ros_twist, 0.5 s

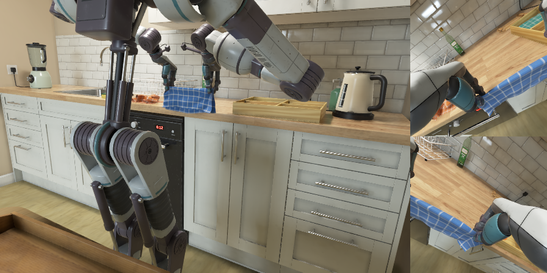R 487 -32 1028, 0 0 -100, 100 -1 0, 0, tips 21 46 155, 32 61 155, 6 60 155. L 489 213 1024, 1 1 -100, -100 0 -1, 0, tips 22 -45 153, 34 -61 155, 6 -59 153. Base. Camera -654 -606 1128, 86 45 -25, 47 -88 3

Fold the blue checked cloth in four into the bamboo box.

right_twist: {linear: {x: 0.034, y: -0.001, z: -0.080}, angular: {x: 0.00, y: 0.00, z: 0.00}}
right_gripper: {position: 0.000}
right_thumb: {thumb_x: 0.000, thumb_y: 0.000, thumb_z: 0.000}
right_index: {index_x: 0.000, index_y: 0.000, index_z: 0.000}
right_middle: {middle_x: 0.000, middle_y: 0.000, middle_z: 0.000}
left_twist: {linear: {x: 0.036, y: 0.000, z: -0.078}, angular: {x: 0.00, y: 0.00, z: 0.00}}
left_gripper: {position: 0.000}
left_thumb: {thumb_x: 0.000, thumb_y: 0.000, thumb_z: 0.000}
left_index: {index_x: 0.000, index_y: 0.000, index_z: 0.000}
left_middle: {middle_x: 0.000, middle_y: 0.000, middle_z: 0.000}
cmd_vel: {linear: {x: 0.000, y: 0.000}, angular: {z: 0.000}}
